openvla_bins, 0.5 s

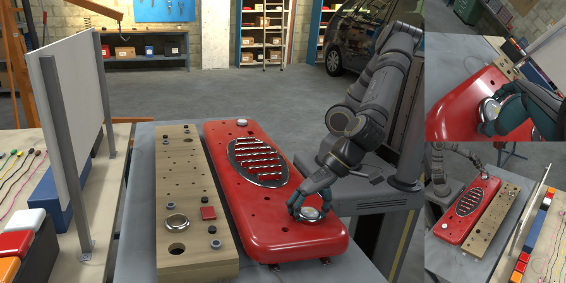R 221 168 712, 0 92 40, -99 7 -15, 49, tips 13 6 104, 18 66 105, 3 68 104. Base. Camera 1374, 0 -91 -41

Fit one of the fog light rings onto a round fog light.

128 121 124 128 128 128 173 127 97 134 129 146 131 128 138 129 128 128 128
